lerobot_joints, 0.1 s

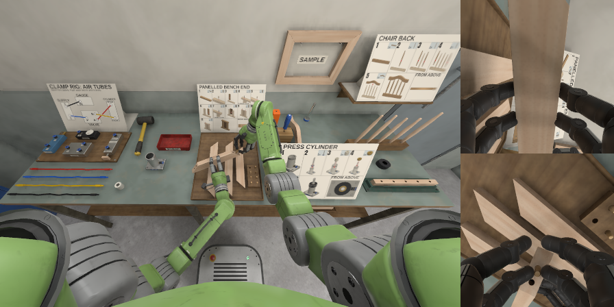R joints -7 27 26 58 145 138 -80, 607 -58 131, 0 28 -96, -76 -62 -18, 9, tips 18 -13 147, 18 12 146, -18 11 146, -18 -12 146. L joints -39 -14 7 91 75 60 86, 541 75 101, 97 21 -8, 5 15 99, 37, tips 18 25 145, 18 -27 146, -18 -27 146, -18 26 146. Torso joints 757. Base. Head 0 54. Camera 107 0 774, 58 0 -81, 0 -100 0
{"right_j1.pos": -7.4, "right_j2.pos": 26.8, "right_j3.pos": 25.6, "right_j4.pos": 58.3, "right_j5.pos": 144.9, "right_j6.pos": 137.8, "right_j7.pos": -79.6, "right_grip.pos": 7, "right_thumb_x.pos": 18.4, "right_thumb_y.pos": -13.0, "right_thumb_z.pos": 146.7, "right_index_x.pos": 18.4, "right_index_y.pos": 12.2, "right_index_z.pos": 146.4, "right_middle_x.pos": -18.4, "right_middle_y.pos": 11.1, "right_middle_z.pos": 146.3, "right_ring_x.pos": -18.4, "right_ring_y.pos": -11.5, "right_ring_z.pos": 146.1, "left_j1.pos": -39.4, "left_j2.pos": -13.6, "left_j3.pos": 7.0, "left_j4.pos": 90.7, "left_j5.pos": 74.6, "left_j6.pos": 59.9, "left_j7.pos": 85.8, "left_grip.pos": 29, "left_thumb_x.pos": 18.5, "left_thumb_y.pos": 25.5, "left_thumb_z.pos": 145.4, "left_index_x.pos": 18.4, "left_index_y.pos": -27.3, "left_index_z.pos": 145.6, "left_middle_x.pos": -18.4, "left_middle_y.pos": -27.2, "left_middle_z.pos": 145.6, "left_ring_x.pos": -18.4, "left_ring_y.pos": 25.7, "left_ring_z.pos": 145.7, "t1.pos": 757.0, "forward.pos": 0.0, "left.pos": 0.0, "turn_left.pos": 0.0, "pan.pos": 0.1, "tilt.pos": 54.1}

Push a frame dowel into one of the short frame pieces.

{"right_j1.pos": -7.1, "right_j2.pos": 26.9, "right_j3.pos": 26.1, "right_j4.pos": 58.1, "right_j5.pos": 144.3, "right_j6.pos": 138.6, "right_j7.pos": -80.4, "right_grip.pos": 12, "right_thumb_x.pos": 18.4, "right_thumb_y.pos": -16.1, "right_thumb_z.pos": 146.7, "right_index_x.pos": 18.4, "right_index_y.pos": 15.5, "right_index_z.pos": 146.4, "right_middle_x.pos": -18.4, "right_middle_y.pos": 16.1, "right_middle_z.pos": 145.3, "right_ring_x.pos": -18.4, "right_ring_y.pos": -14.8, "right_ring_z.pos": 145.3, "left_j1.pos": -39.4, "left_j2.pos": -13.6, "left_j3.pos": 7.0, "left_j4.pos": 90.7, "left_j5.pos": 74.6, "left_j6.pos": 60.0, "left_j7.pos": 85.8, "left_grip.pos": 18, "left_thumb_x.pos": 18.4, "left_thumb_y.pos": -8.8, "left_thumb_z.pos": 128.9, "left_index_x.pos": 18.4, "left_index_y.pos": 21.2, "left_index_z.pos": 118.2, "left_middle_x.pos": -18.4, "left_middle_y.pos": 21.2, "left_middle_z.pos": 118.2, "left_ring_x.pos": -18.4, "left_ring_y.pos": -21.8, "left_ring_z.pos": 118.1, "t1.pos": 757.1, "forward.pos": 0.0, "left.pos": 0.0, "turn_left.pos": 0.0, "pan.pos": 0.1, "tilt.pos": 54.1}
